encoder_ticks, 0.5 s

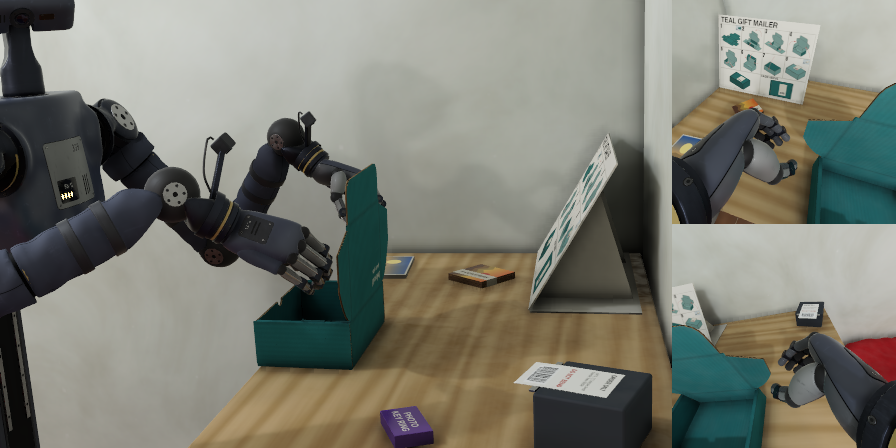R joints 43 54 -33 107 59 -56 72, 612 -217 191, 22 69 -69, 95 -31 -2, 30, tips 15 24 125, 21 69 125, 4 69 125, -12 70 121, -27 72 109. L joints 32 18 -10 116 20 -94 65, 596 181 171, 29 -53 -79, -85 -53 4, 31, tips 15 -24 124, 21 -70 125, 4 -70 125, -12 -71 121, -27 -72 109. Torso joints 665. Base. Camera 975 -1390 510, -26 94 -21, 97 25 -6
2540,2663,1670,3269,2718,1407,2871,30,15,24,125,21,69,125,4,69,125,-12,70,121,-27,72,109,2413,2250,1935,3363,2275,982,2787,31,15,-24,124,21,-70,125,4,-70,125,-12,-71,121,-27,-72,109,665,0,0,2048

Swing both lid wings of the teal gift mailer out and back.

2573,2617,1681,3112,2970,1450,2570,28,15,26,124,21,69,125,4,70,125,-12,69,121,-27,72,109,2470,2281,2046,3145,2652,1131,2485,27,15,-25,124,21,-67,125,4,-69,125,-12,-69,121,-28,-72,109,666,0,0,2048
